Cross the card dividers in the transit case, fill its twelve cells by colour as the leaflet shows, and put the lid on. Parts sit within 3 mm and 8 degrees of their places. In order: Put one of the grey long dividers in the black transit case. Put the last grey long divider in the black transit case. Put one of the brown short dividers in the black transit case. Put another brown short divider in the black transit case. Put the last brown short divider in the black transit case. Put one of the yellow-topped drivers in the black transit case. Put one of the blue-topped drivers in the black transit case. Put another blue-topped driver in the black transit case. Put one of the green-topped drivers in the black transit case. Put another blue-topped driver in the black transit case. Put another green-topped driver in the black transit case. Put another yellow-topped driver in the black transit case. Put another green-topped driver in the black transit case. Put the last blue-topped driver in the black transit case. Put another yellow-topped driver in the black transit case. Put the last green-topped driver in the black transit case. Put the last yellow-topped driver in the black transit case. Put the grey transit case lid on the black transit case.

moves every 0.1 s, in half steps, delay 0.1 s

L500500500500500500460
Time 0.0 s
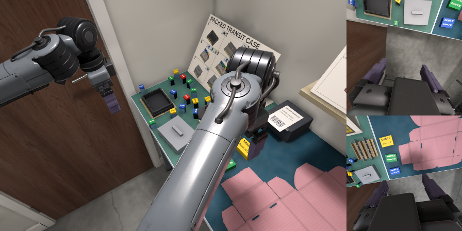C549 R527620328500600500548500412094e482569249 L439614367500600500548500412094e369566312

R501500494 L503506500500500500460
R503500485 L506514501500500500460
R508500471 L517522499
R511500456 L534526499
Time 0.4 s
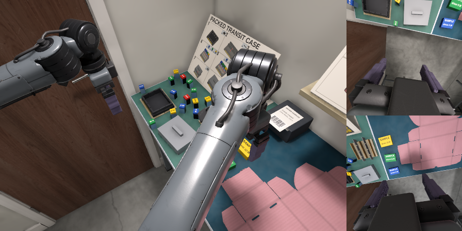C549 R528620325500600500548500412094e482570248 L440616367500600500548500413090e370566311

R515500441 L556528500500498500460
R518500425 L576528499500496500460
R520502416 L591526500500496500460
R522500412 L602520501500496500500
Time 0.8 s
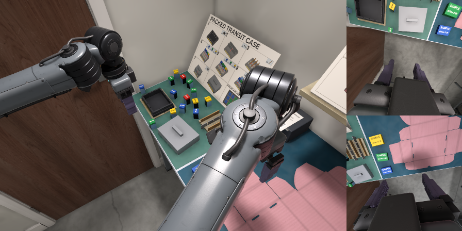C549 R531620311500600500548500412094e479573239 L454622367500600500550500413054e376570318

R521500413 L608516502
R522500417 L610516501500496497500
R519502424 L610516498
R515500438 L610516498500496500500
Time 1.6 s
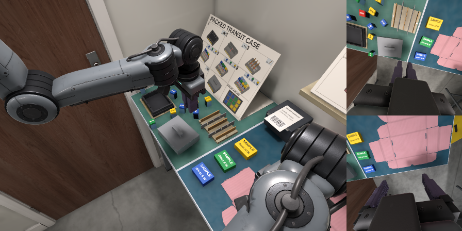C549 R538620283500600500548500412094e469576225 L505631367500600499555500416014e422575335

L592512502502496499500
L578512500
L558508500
L538504500500498500500
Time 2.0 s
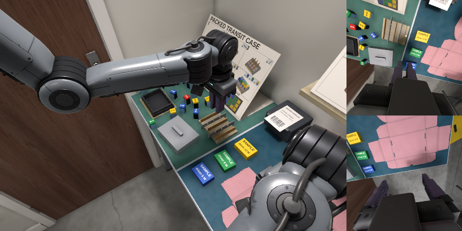C549 R538620282500600500548500412094e469576225 L521633367500600500556500417014e436570336

L520504500
hold
hold
hold
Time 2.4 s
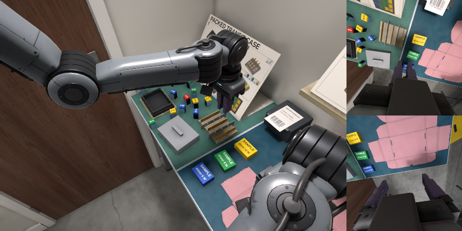C549 R538620282500600500548500412094e469576225 L525633367499600500557500418014e442568337

hold
B501504498
B502516494
B503531488
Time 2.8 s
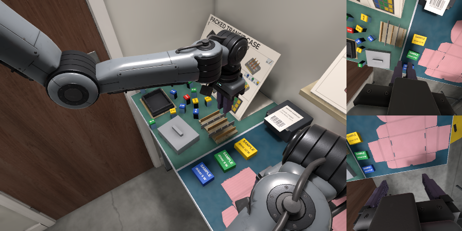C549 R538620283500600500548500412094e469576225 L525634367500600500557500418014e442568337

B505544484
B507552480
B507555479
B507553479
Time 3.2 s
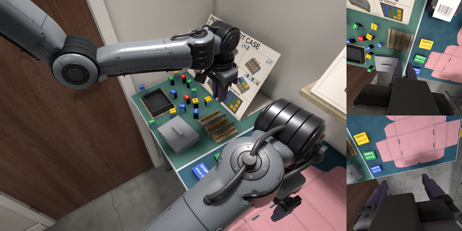C549 R531620296500600500543500410094e460576240 L523633381500600500552500415014e438568353

B506547482
B505537486
B503523491
B501508496
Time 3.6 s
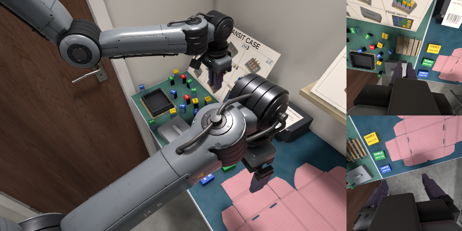C549 R525620309500600500539500408094e451576258 L521633395500600500548500412014e435568372

hold
hold
hold
hold
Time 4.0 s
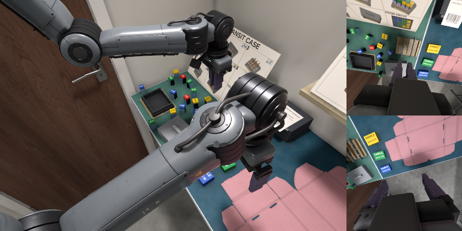C549 R525620309500600500538500408094e450576259 L522633394500600500548500412014e435568374

hold
hold
R500504500 L500504500
R500514500e500514500 L500514500e500514500
R500526500e500530500 L500526500e500530500
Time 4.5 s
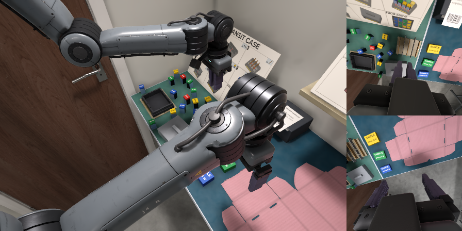C549 R525621309500600500538500408094e450576260 L522634394500600500548500412014e435568374

R500538500e500540500 L499538499e500540500
R500546500e500540500 L500548500e501540499
R500550500e499540499 L500550500e501540499
R500546500e499540499 L500544500e500540500
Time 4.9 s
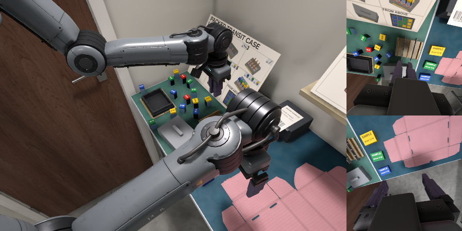C549 R525630309500600500538500408094e450584260 L521644394500600500548500412014e436576373

R500540500e500540500 L500540500e500540500
R500538500e500540500 L500540500e500540500
R500540500e500540500 L500540500e500540500
R500540500e500540500 L500538500e500540500
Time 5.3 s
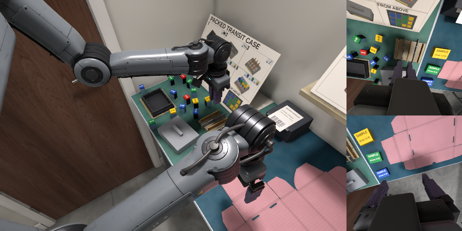C549 R525639309500600500538500408094e450593259 L521653394500600500548500412014e436585373

R500538500e500540500 L500538500e500540500
R500540500e500540500 L500540500e500540500
R500540500e500540500 L500540500e500540500
R500540500e500540500 L500538500e500540500
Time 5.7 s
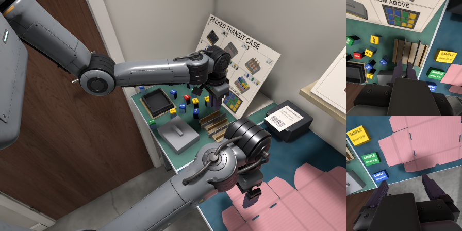C549 R525649309500600500538500408094e450602259 L521662394500600500548500412014e436593373

R500538500e500540500 L500538500e500540500
R500534500e500540500 L500534500e499540501
R500522500e501536501 L500522500e497536503
Le497520503
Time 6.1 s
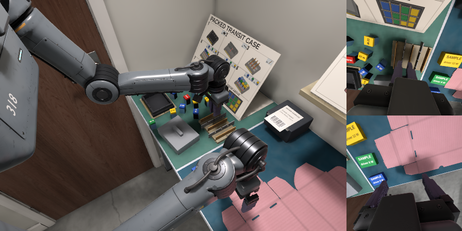C549 R525656309500600500538500408094e450610259 L521670394500600500548500412014e436602373

L501502501
hold
hold
hold
L496506504
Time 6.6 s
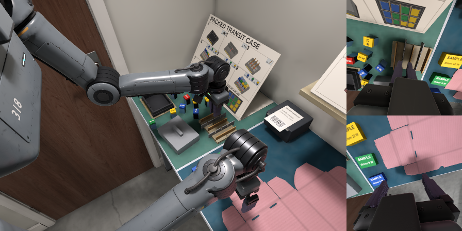C549 R525657309500600500538500408094e450613260 L521670395500600500548500412014e435605374

L493512507500498500500
L493526504
L497540500
L501544499
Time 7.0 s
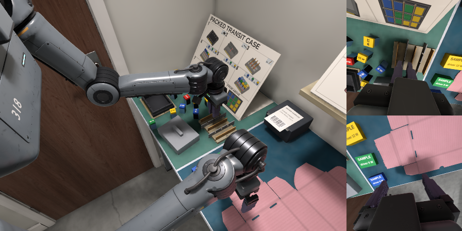C549 R525657309500600500538500408094e450613260 L520673396500600500548500412014e435605373

L500542500
L499530501
L500516500500500500486
L501506499
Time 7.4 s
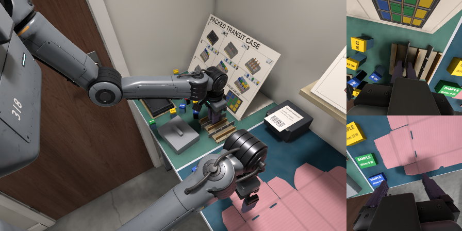C549 R525657309500600500538500408094e450613260 L520682395499600500548500413014e437604372

hold
hold
hold
hold
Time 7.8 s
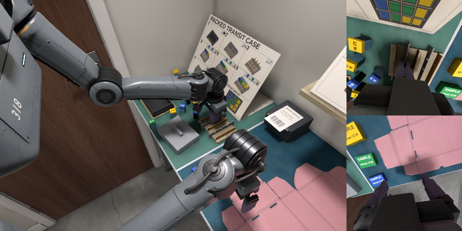C549 R525657309500600500538500408094e450613260 L520682395499600500548500412003e437604372

L500498500
L500484500
L499464501
L499444501
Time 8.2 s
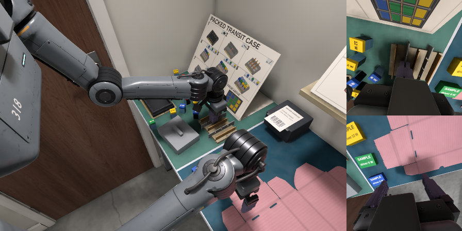C549 R525657309500600500538500408094e450613260 L520681395500600500548500412002e437604372

L494436503500504500500
L477456514500518500500
L450484526500534500500
L422498540500550500500
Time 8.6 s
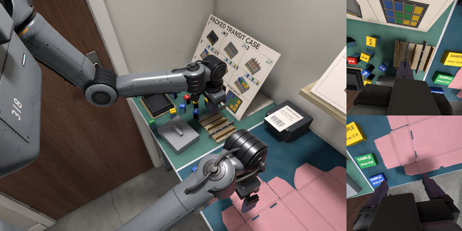C549 R526657309500600500538500408094e450613260 L517669397500600500540500408002e428608375

L405500548499564501500
L399502554499570501500
L397502555500570500500
L398502552500568500500
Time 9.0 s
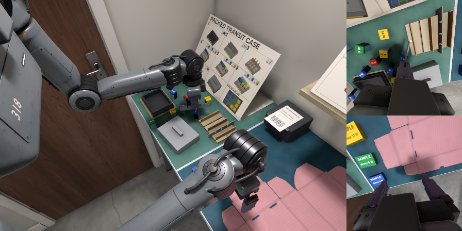C549 R525657309500600500538500408094e450613260 L499669407500600500499500400002e414611375

L398500553500570500500
L399500554500570500500
L399502554501570501500
L400502550501568501500
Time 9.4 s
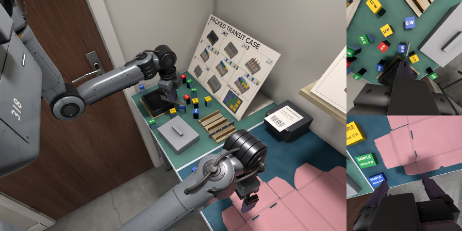C549 R525657309500600500538500408094e450613260 L476669419501600500448500415002e401613368

L406504547500564500500
L432514536500546500500
L460524522501528501500
L483524511501514501500
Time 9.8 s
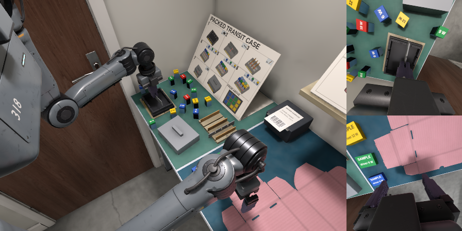C549 R525657309500600500538500408094e450613260 L457670428501600500416500446002e397613362

L494518503
L500510500
hold
hold
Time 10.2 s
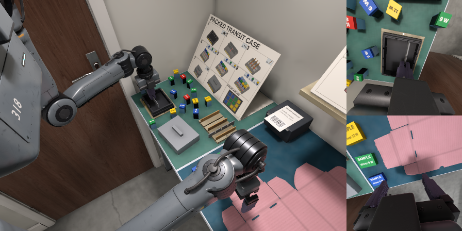C549 R525657309500600500538500408094e450613260 L454674430500600500412500452002e395613363

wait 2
L500502500
L500506500
L500510500
L500512500
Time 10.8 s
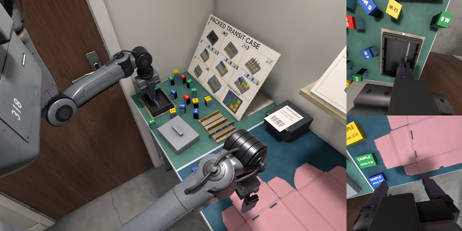C549 R525657309500600500538500408094e450613260 L454676430500600500413500452002e395613364

L500510500
L500510500
L500512500
L500512500
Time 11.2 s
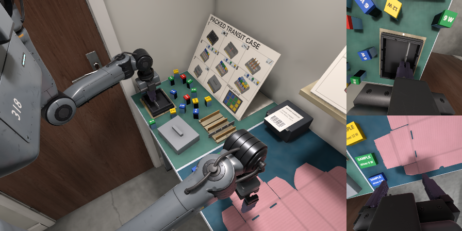C549 R525657309500600500538500408094e450613260 L454678430500600500412500452002e394613364

L500510500
L500510500
L500510500
L500510500
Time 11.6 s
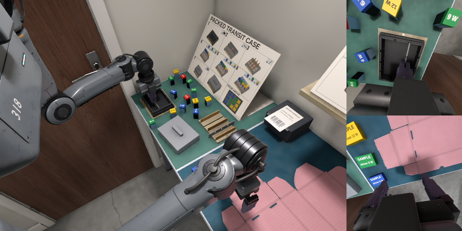C549 R525657309500600500538500408094e450613260 L454680430500600500412500452002e394613366

L500510500
L500508500
hold
hold
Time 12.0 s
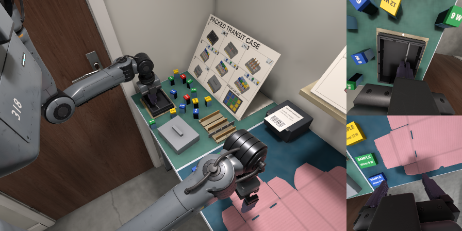C549 R525657309500600500538500408094e450613260 L454682430500600500413500452002e393613366

hold
L500500500500500500512
hold
hold
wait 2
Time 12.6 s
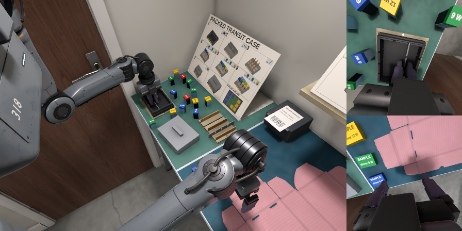C549 R525657309500600500538500408094e450613260 L454682430500600500413500452014e393613366

hold
L501492501
L503476500
L513462493500494500500
L529456481500482500500
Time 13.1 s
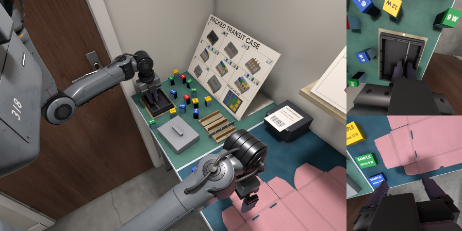C549 R525657309500600500538500408094e450613260 L455679430500600500413500451014e394613366

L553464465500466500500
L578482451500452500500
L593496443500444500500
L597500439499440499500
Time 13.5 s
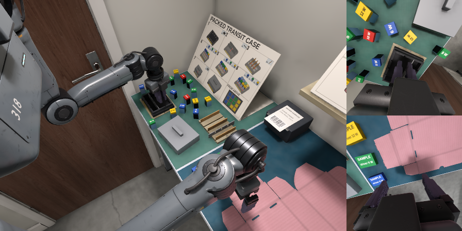C549 R525657309500600500538500408094e450613260 L471673419500600500435500424014e397613367

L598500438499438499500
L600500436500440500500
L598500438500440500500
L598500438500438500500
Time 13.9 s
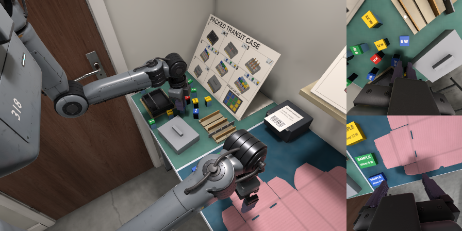C549 R525657309500600500538500408094e450613260 L490673407500600500471500404014e405613372

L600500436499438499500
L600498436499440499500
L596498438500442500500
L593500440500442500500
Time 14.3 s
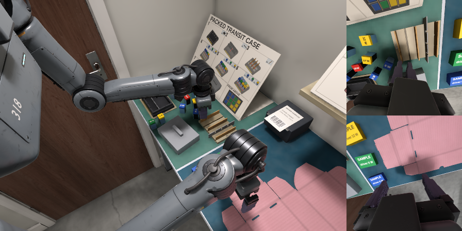C549 R525657309500600500538500408094e450613259 L512673393500600500517500401014e422610373

L577504450500452500500
L551512467501468499500
L526518483501484499500
L509522494499494499500
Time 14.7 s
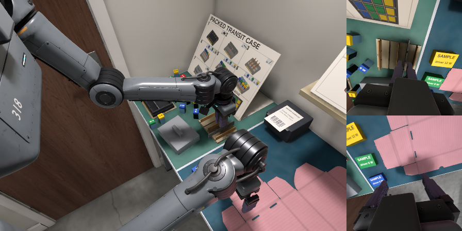C549 R526657309500600500538500408094e450613259 L527675384500600501547501412014e439603370

L501516499
hold
hold
hold
L500508503
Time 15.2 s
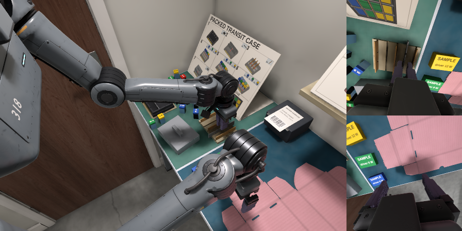C549 R525657309500600500538500408094e450613260 L527677383500600500548500412014e441602368

L499514501
L500518500
L500518500
L500514500
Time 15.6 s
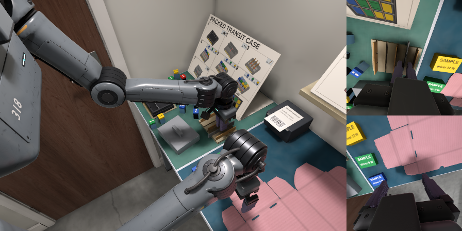C549 R525657309500600500538500408094e450613260 L527680384500600500548500412014e442601368

L500508500500500500486
L500504500
hold
hold
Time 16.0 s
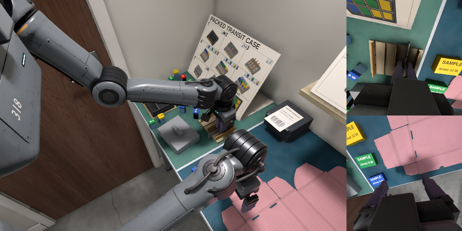C549 R525657309500600500538500408094e450613260 L527682384500600500548500412014e443601368

hold
hold
L500498500
L500486500
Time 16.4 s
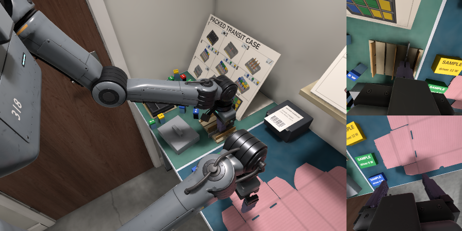C549 R525657309500600500538500408094e450613260 L527682384500600500548500412002e443601368

L500470500
L501448501
L497436503501502501500
L481454513501512501500
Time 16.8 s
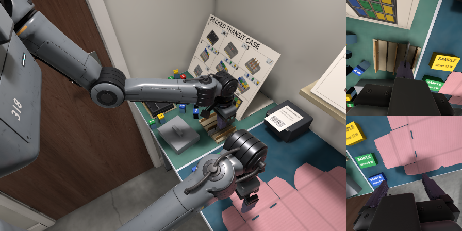C549 R525657309500600500538500408094e450613260 L527675384501600500548500412002e441602369

L463478528500526500500
L437494547499542501500
L420500561499552501500
L412502567500558500500
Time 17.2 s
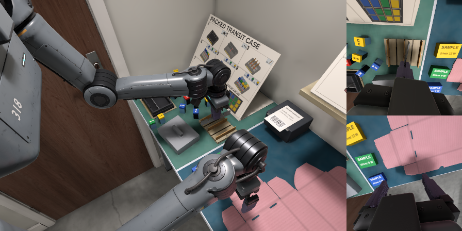C549 R525657309500600500538500408094e450613260 L519669390500600500531500405002e431607373

L410502568500562500500
L410500568500562500500
L410500568501562501500
L410502568501562501500
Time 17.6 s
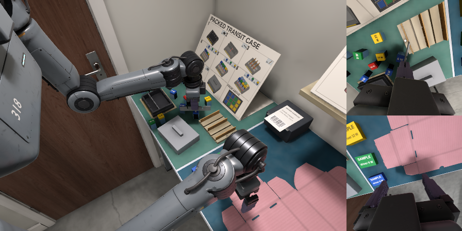C549 R525657309500600500538500408094e450613260 L500669405501600500485500401002e414612374

L410502568500562500500
L412500567500562500500
L412500567500560500500
L416502565501558501500
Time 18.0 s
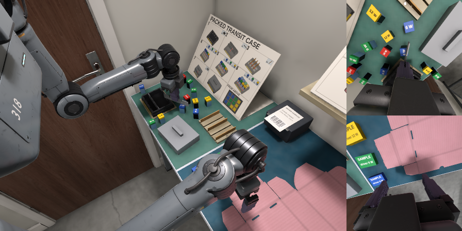C549 R525657309500600500538500408094e450613260 L479669420501600500441500420002e404613370

L421504560501554501500
L443516542500540500500
L467526524500522500500
L489524511501510501500
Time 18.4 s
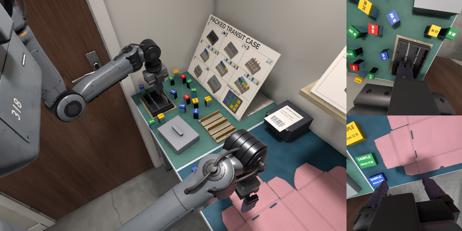C549 R525657309500600500538500408094e450613260 L463670432501600500415500448002e402613367

L497516506
L500508500
hold
hold
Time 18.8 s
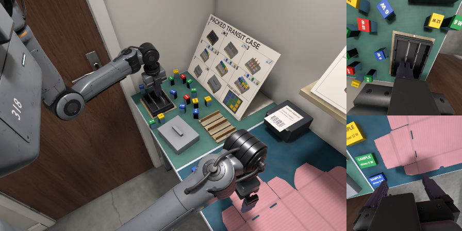C549 R525657309500600500538500408094e450613260 L461674434500600500412500452002e400613369

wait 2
L500502500
L500506500
L500508500
L500510500
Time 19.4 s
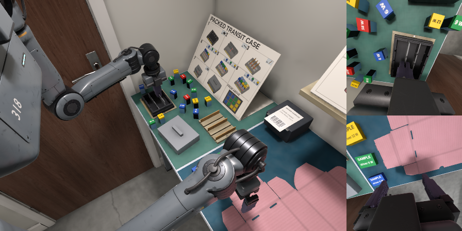C549 R525657309500600500538500408094e450613260 L461675434500600500412500452002e400613370

L500510500
L500510500
L500510500
L500510500
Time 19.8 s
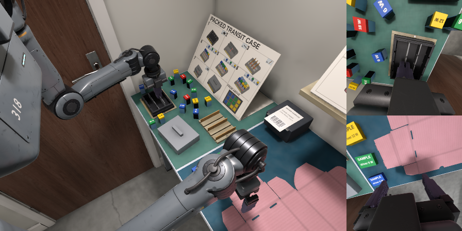C549 R525657309500600500538500408094e450613260 L461677434500600500412500452002e399613370

L500510500
L500510500
L500508500
L500508500
